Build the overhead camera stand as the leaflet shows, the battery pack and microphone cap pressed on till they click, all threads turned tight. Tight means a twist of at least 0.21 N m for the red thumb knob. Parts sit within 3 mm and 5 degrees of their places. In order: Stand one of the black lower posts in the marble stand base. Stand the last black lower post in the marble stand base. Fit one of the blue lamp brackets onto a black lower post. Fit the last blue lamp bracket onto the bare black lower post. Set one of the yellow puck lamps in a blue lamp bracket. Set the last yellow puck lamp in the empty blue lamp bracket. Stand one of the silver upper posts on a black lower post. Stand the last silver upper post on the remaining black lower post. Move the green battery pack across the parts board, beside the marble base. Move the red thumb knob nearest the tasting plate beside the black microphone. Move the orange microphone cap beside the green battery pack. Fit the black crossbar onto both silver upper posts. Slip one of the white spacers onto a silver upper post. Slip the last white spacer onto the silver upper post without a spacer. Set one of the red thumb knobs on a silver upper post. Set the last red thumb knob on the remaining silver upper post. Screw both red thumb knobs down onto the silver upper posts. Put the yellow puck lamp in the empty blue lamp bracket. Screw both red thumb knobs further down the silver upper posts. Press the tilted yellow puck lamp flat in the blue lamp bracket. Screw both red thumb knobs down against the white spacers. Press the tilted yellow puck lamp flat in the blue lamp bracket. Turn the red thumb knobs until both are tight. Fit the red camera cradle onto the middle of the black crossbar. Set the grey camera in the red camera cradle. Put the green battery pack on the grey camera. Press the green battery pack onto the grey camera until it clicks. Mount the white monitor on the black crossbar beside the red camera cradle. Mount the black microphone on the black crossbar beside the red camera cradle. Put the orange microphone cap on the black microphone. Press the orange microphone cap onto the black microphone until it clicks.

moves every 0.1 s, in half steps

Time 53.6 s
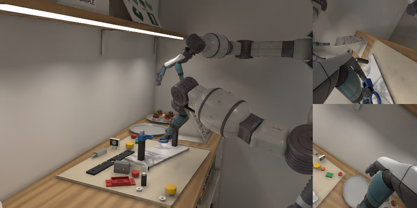C511 R521550653501600500405501532119t521486652i530630654m506630655e637499719 L516588557452585520455496411013t521466653i523422654m509444578e608569455

L525474606500510500500e463520567
L525474606500510502500
L525474606500510502500
L526474604500510500500
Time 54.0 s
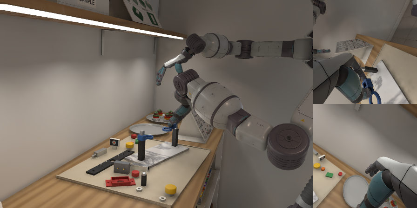C511 R521550653501600500405501532119t521486652i530630654m506630655e637498719 L521583579453585523449495414013t521466653i523422654m509444578e599572469

L526476600500508500500
L524482592500508500500
L520486581500508500500
L514496559
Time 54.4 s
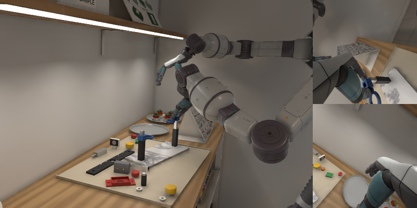C511 R521550654501600500405501532119t521486652i530630654m506630655e637498719 L526579599454585525444494417013t521466653i523422654m509444578e592573483

L509506538502504500500
L505508517
L501502504
hold
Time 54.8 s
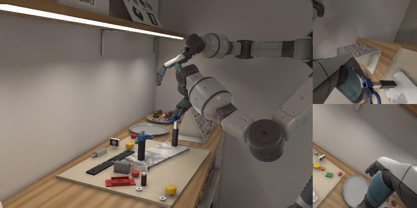C511 R521550653501600500405501532119t521486652i530630654m506630655e637498719 L527580604455585526443495418013t521466653i523422654m509444578e592574487

hold
L498502500498496502500
L498504500498494502500
L498508500
